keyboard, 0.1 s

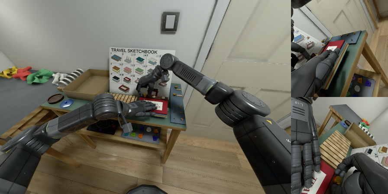R -7 379 432, -5 100 0, -99 -5 12, 25, tips 16 27 124, 23 67 126, 6 67 126, -10 40 66, -22 39 59. L -30 425 284, 9 99 8, -78 12 -62, 30, tips 56 -104 75, 27 -143 97, 4 -154 102, -18 -145 98, -40 -123 85. Base. Head 4 33. Camera 1257, -1 68 73, 100 1 0

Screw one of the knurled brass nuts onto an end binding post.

R> d1 r4 thumb 0 -1 0 L> x15
